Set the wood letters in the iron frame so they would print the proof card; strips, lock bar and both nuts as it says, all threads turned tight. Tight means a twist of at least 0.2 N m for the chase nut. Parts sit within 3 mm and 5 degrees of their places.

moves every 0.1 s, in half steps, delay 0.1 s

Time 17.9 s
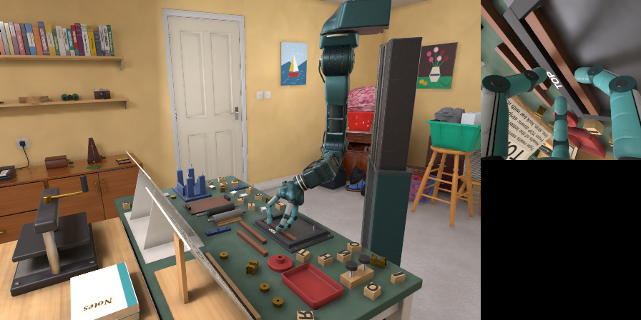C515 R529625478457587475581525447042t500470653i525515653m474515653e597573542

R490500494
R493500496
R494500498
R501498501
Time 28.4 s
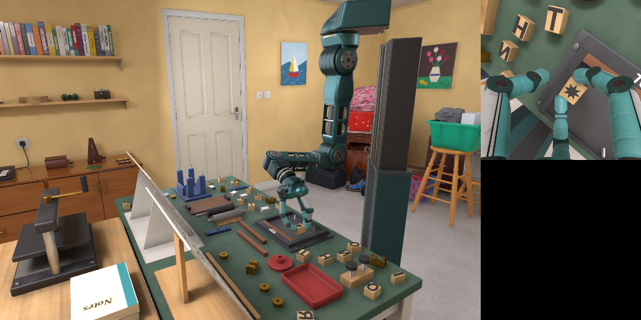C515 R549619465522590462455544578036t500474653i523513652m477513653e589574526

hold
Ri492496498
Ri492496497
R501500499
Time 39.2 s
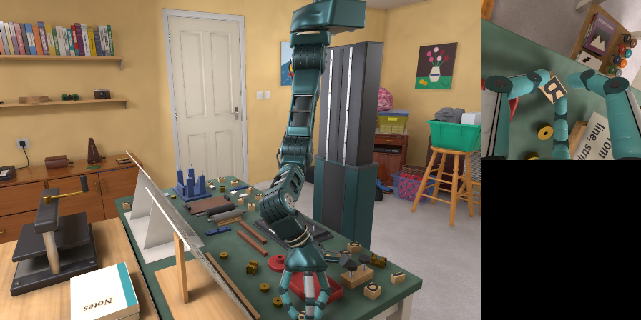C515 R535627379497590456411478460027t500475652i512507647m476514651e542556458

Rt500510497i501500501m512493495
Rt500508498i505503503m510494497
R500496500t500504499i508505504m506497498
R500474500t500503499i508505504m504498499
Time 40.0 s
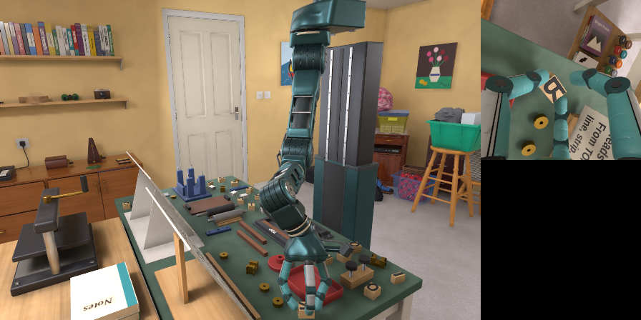C515 R535621379497589455413476458034t500474653i519511651m476514652e543558460

R502478534481448521500t500503499i500500499m504498499
R502478540479444524500t500506498i496498498m508496497
R504480541479444524500t500507497i493496497m510494496
R503482542479444524500t500508497m511494496
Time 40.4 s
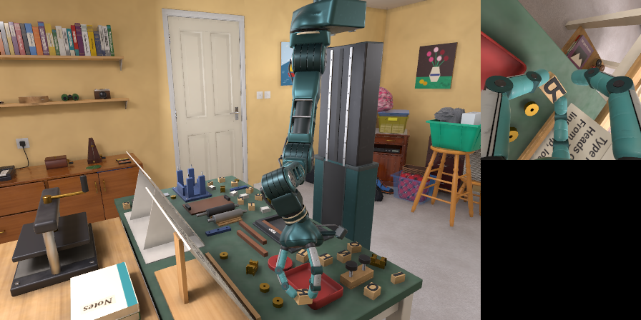C515 R536615387504581442441455433034t500474652i519511650m476514652e546565471

R501486544479442524500
R501492544482442524500m510495497
R500498543484442524500t500506498i500500501m509495497
R500500543487440523500i501501501m508496497
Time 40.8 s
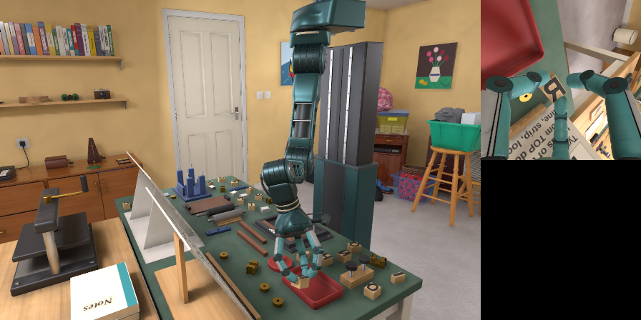C515 R536613396517574435481438424029t500475652i515508649m476514652e549569481

R501500544492440525500t500505499i502501502m507497498
R503500548494440524500t500504499i503502501m506497498
R505500552497440524500t500503499i504502501m505498498
R503500556500438524500t500503499i504502501m504498499
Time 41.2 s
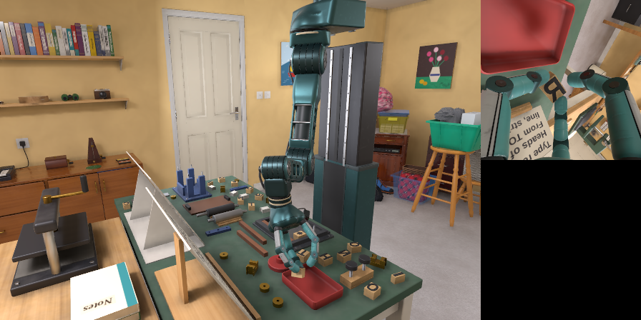C515 R537613404530574440520434428031t500474652i516509650m476514652e550571485

R505500558501438523500t500502499i504502501m503499499
R507502562504438522500t500503499i502501501m503499499
R508500566507438522500t500504499m505498499
R510498567510438519500t500505498i497499499m507497498
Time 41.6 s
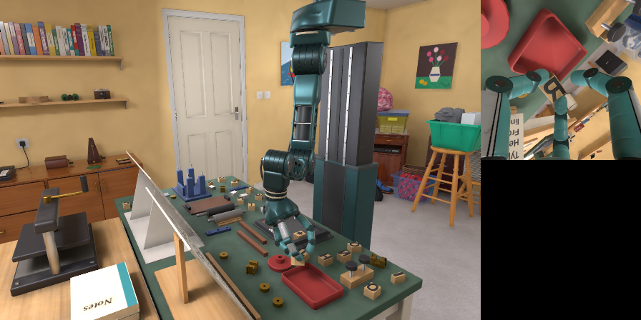C515 R538613417540581457560441446035t500474653i520512651m475514652e552572491

R510498567511440518500t500506498m508496497
R510498567512440519500t500505499m507497498
R511498569515438519500t500504499m506497498
R511498566518438519500i501500500m505498498
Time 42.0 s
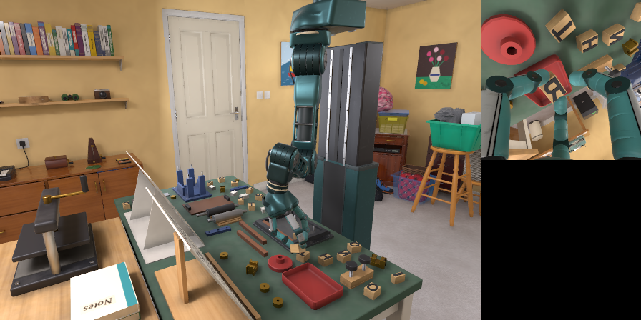C515 R540613433542589482585455475033t500474652i518511650m476514652e555574496

R511498566518440519500t500503499i502501501m504498499
R511500563517440517500t500502499i503502501m503499499
R509502562517440517500m503499499
R507504562514438518500t500501499i503501501m503499499
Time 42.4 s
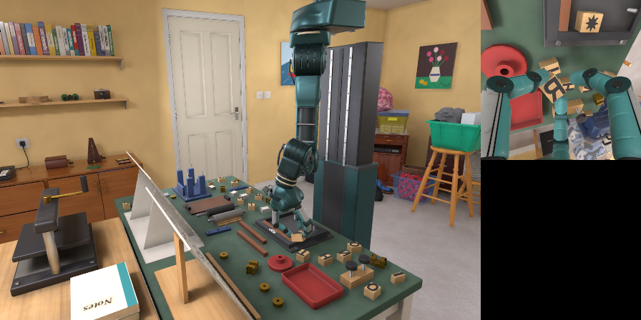C515 R542613449529595513594469515035t500474653i520512651m475514652e559574505

R507506562514438518500t500502499i501500500m504499499
R507510562515440516500t500505499i498499500m506497498
R507516562515440516500t500507498i494497498m509496497
R505520561515438516500t500508497i494496497m510495496
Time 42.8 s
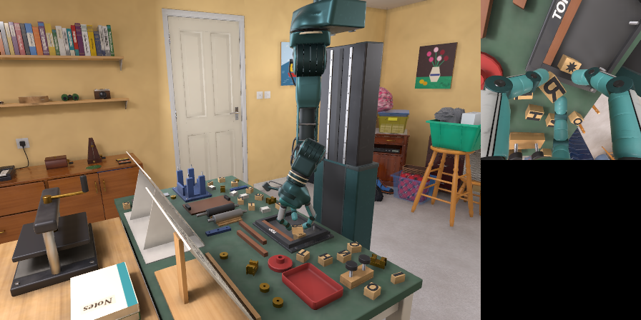C515 R543614463506595532582477553035t500474653i520512651m476514652e561574519

R505520558514440515500t500506498i497498499m509496497
R503516548511450512500t500504499i501501501m506497498
R502512537509464508500t500503499i504502501m505498498
R501508520504480504500t500502499i504502501m504499499
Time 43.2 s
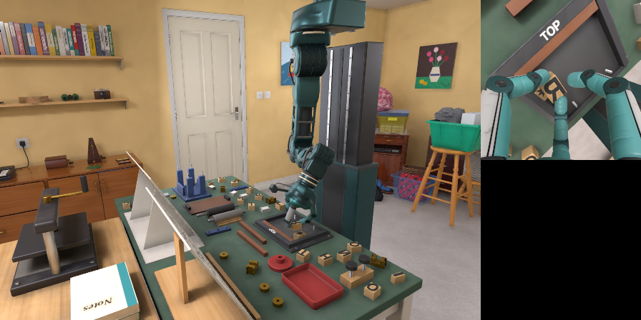C515 R543617473484591538560479577031t500475653i517510650m476514652e558572530

R500504506501494501500i504502501m503499499
Rt500502499m503499499
Rt500504499i499500500m505498498
Rt500506498i496498498m508496497
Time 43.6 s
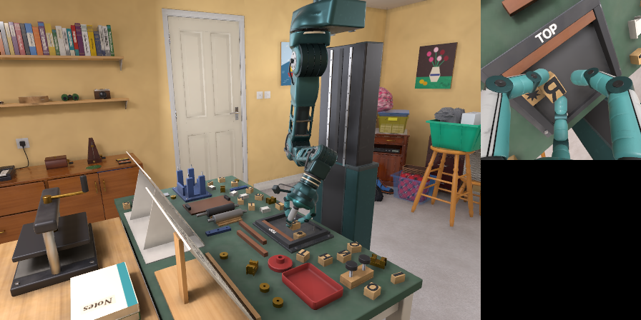C515 R543618475478590538553478582035t500474653i521512651m475514652e557571533

R501506501t500507498i495497498m509496497
R501512501m509496497
R500520500t500506498i499499500m508497498
R501524499t500505498i501500501m507497498
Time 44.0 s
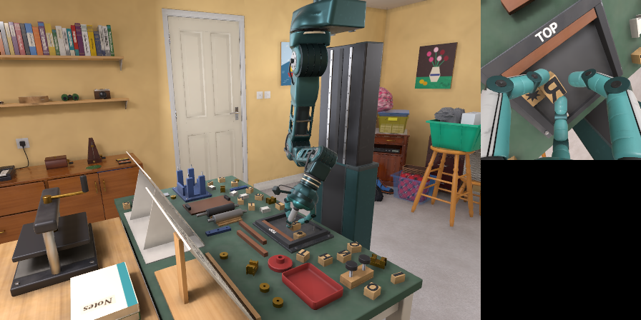C515 R543620476479590538553478582031t500475653i516510649m476514652e557571533

R501524499t500504498i502501501m506498498
R501520499t500503499i503502501m505499498
R501514496t500502499i504502501m504499499
R502508494t500503499i502501501m504499499
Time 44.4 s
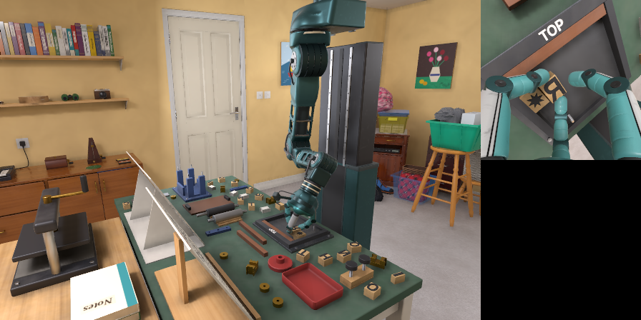C515 R543625475479590538553478582033t500474652i518510650m476514652e557571533

R502504494t500505499i499499500m507497498
Rt500507498i496498499m509496497
Rm509496497
R501500499t500505498i499499499m507497497
